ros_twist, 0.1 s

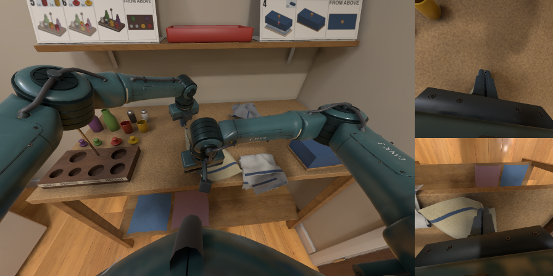R 389 -13 88, 27 7 -96, -21 98 1, 2. L 642 50 108, 34 15 -93, 42 -91 1, 2. Base. Head -6 41. Camera 113 -8 477, 75 -7 -66, -10 -100 0

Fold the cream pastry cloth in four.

right_twist: {linear: {x: 0.002, y: -0.026, z: 0.060}, angular: {x: 0.04, y: -0.09, z: 0.26}}
right_gripper: {position: 0.000}
left_twist: {linear: {x: -0.049, y: 0.000, z: 0.061}, angular: {x: -0.07, y: 0.14, z: 0.14}}
left_gripper: {position: 0.000}
cmd_vel: {linear: {x: 0.000, y: 0.000}, angular: {z: 0.00}}
head: {pan: 0.00, tilt: 0.00}
